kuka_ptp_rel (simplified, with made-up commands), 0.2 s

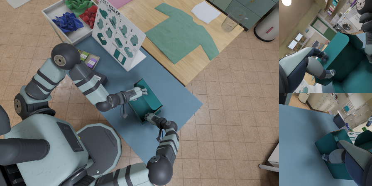R joints 112 19 14 83 -22 -43 -100, 492 -140 873, 1 4 -100, -23 97 4, 3, tips 12 43 102, 17 60 104, 4 57 103, -10 56 102. L joints 131 1 57 119 63 36 20, 508 -6 1038, 41 -5 -91, -90 12 -41, 40, tips 13 -13 104, 20 -67 105, 5 -63 105, -8 -34 55. Torso joints 746. Base. Camera 310 -179 1814, 25 23 -94, 79 -61 6

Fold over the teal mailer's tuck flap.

R: GRIP(0.0)
L: PTP_REL {A1 -0.24, A2 -0.20, A3 -0.33, A4 0.02, A5 0.02, A6 0.82, A7 0.30}
L: GRIP(40.1)
L: SET_middle({middle_x 0.0, middle_y -1.6, middle_z 0.1})
